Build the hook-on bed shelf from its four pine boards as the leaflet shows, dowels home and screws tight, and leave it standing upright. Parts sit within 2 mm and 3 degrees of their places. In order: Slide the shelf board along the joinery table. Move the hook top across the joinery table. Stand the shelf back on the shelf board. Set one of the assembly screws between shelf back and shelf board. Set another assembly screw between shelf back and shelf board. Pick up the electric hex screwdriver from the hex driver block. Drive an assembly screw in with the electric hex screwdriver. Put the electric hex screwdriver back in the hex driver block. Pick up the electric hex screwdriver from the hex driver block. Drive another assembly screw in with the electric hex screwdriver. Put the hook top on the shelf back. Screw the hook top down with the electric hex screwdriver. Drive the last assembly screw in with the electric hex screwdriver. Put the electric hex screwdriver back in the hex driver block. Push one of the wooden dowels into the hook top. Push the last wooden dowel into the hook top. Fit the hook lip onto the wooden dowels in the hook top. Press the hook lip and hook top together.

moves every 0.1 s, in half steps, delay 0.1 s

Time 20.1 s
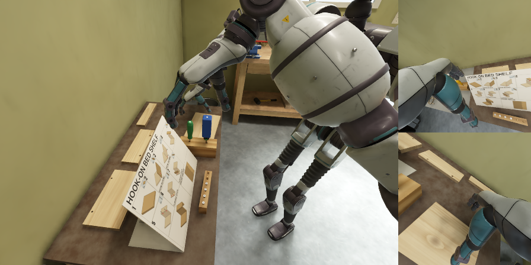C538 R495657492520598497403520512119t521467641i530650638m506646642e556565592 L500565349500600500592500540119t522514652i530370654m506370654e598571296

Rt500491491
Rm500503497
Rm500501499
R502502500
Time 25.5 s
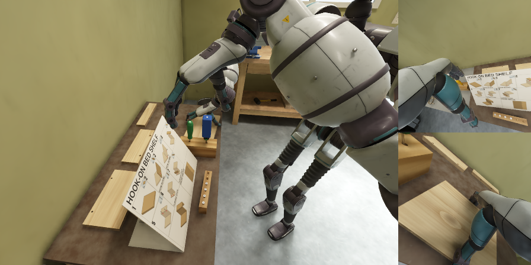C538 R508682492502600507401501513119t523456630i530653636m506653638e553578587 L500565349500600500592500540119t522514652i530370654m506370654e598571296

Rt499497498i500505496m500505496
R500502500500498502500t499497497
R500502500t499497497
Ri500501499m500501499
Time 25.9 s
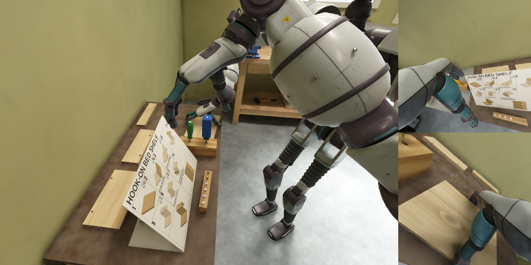C538 R508682492501600508401500513119t523455629i530657633m506657635e554578588 L500565349500600500592500540119t522514652i530370654m506370654e598571296

R500496500t500496497
R500486500
R500472500
R500456500t500498499i500501499m500502498
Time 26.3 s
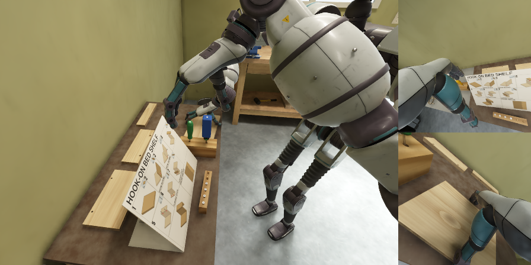C538 R508680492501600508401500512119t522455630i530658632m506658634e554576588 L500565349500600500592500540119t522514652i530370654m506370654e598571296

R500452502t499500500
R500462500
R500480500
R500492500t500501500
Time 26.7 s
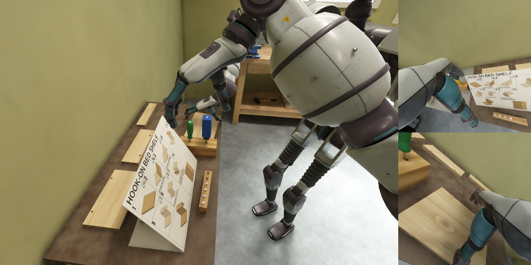C538 R508672492501600507401500512119t522455630i530659631m506660632e555573590 L500565349500600500592500540119t522514652i530370654m506370654e598571296

hold
hold
hold
R502500498500496500500t500504502i499497503m500497503
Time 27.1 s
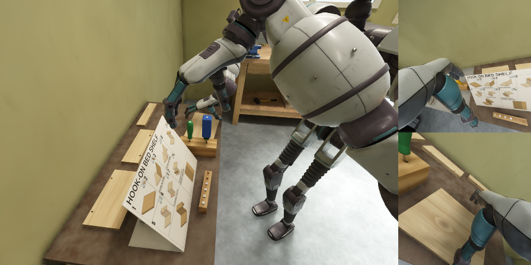C538 R508671492501600508401500512119t522456630i530659631m506660632e555573590 L500565349500600500592500540119t522514652i530370654m506370654e598571296

R502498496500490500500t500507507i499493507m500493507
R503496492500482498500t500510509i500490509m500490509
R507494489502476496500t500511510i500489510m500489510
R509494487502470496500t500511508i500489509m500489509
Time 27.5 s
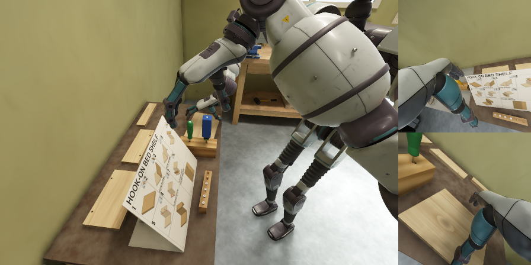C538 R509670491501600508400501500119t521466639i530650640m506650641e556571591 L500565349500600500592500540119t522514652i530370654m506370654e598571296

R509492487500464496500t500509506i500489509m500489509
R511492485500462496500i500489508m500489508
R511492485499462494500t500503502i500488507m500489507
R511492485499462494500t500502501i500488506m500488505
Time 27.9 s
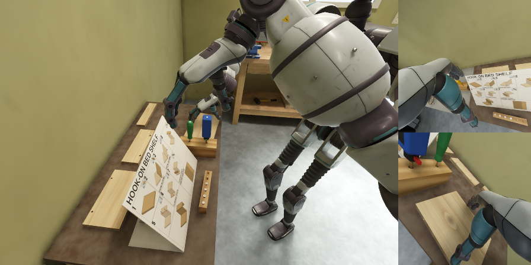C538 R511669488502600509403504477119t522475645i530639649m506638651e558568593 L500565349500600500592500540119t522514652i530370654m506370654e598571296

R509492485499462494500t500503502i500490504m500488503
R511492485499462494500t500506503m500495501
R509492485499462494500t500509505m500496500
R509492485500464496500t500510505i500496500m500497500
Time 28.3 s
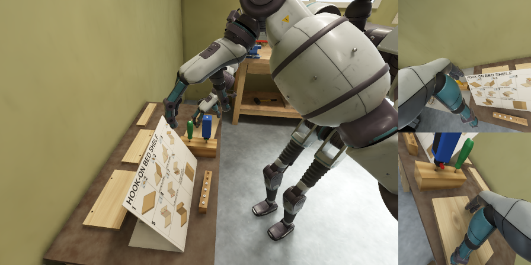C538 R513667484503599511415508447119t521481649i530627654m506627654e561564595 L500565349500600500592500540119t522514652i530370654m506370654e598571296

R509492485500464496500t500511504
R511492485499462494500t500505501i500495501m500497500
R511492483499462494500t500518503i500487502m500492500
R511492483499462494500t500498500i500501500m500499500
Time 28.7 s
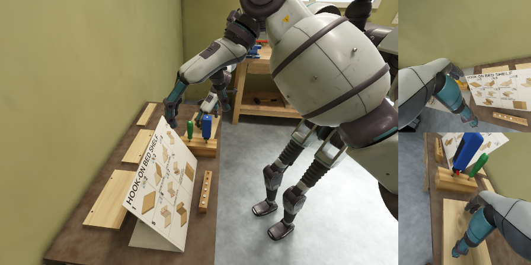C538 R515665481503599512431511429111t522491653i530622655m506623654e561563595 L500565349500600500592500540119t522514652i530370654m506370654e598571296

R511492483499462494500t500499500i500504499m500502500
R511492485501462494500t500496499m500504500
R511494485501462494500t500501500
R510494481499464494500e483502489
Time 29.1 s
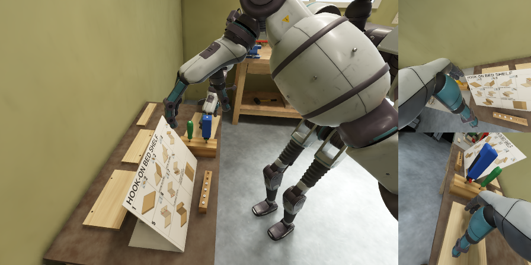C538 R518663478503599514457514411110t521493654i530623655m506623654e559563594 L500565349500600500592500540119t522514652i530370654m506370654e598571296

R508500479499466494500e476506484
R504514472502474496500
R501528468502486496500
R498526474
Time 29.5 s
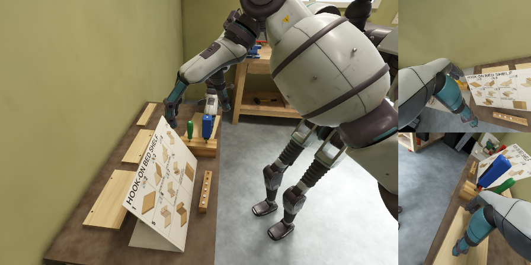C538 R519665473503599515475515404110t521493654i530623655m506623654e555565592 L500565349500600500592500540119t522514652i530370654m506370654e598571296

R497516484
R499508492
hold
hold
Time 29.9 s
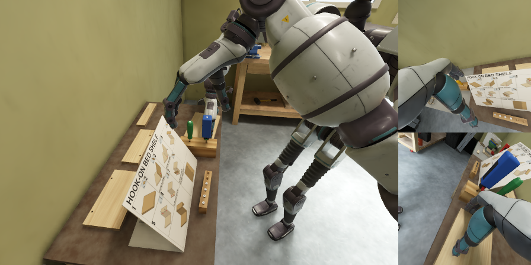C538 R518668470504599515475515404110t521493653i530623655m506623654e551569588 L500565349500600500592500540119t522514652i530370654m506370654e598571296

hold
R500502498
R499504494
R499510488498498500500
R499514484
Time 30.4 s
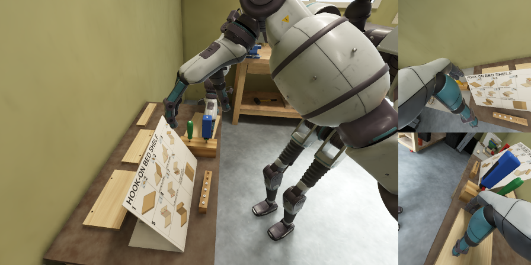C538 R518669469504599515475515404110t521493653i530623655m506623654e550570587 L500565349500600500592500540119t522514652i530370654m506370654e598571296

R501518484
R501520486
R499522492
R500520500
